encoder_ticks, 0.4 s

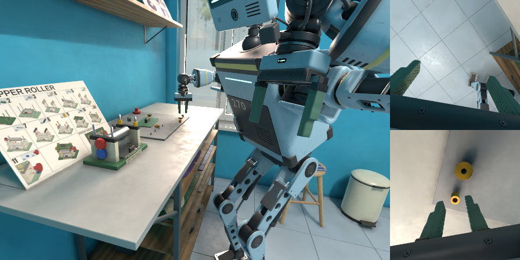R joints 124 132 -103 126 -99 85 -88, 168 -577 49, 0 -1 -100, 99 -13 0, 33. L joints 141 85 -79 132 103 -109 48, 351 394 267, 19 8 -98, 1 -100 -8, 110. Torso joints 384. Base. Camera 643 670 370, -39 -86 -32, -91 40 4
3461,3554,874,3484,924,3015,1047,33,3653,3019,1146,3555,3215,809,2595,110,384,0,0,2048

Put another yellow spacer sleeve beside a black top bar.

3466,3550,824,3476,894,2977,1051,33,3654,3019,1147,3554,3217,807,2595,110,383,0,0,2048
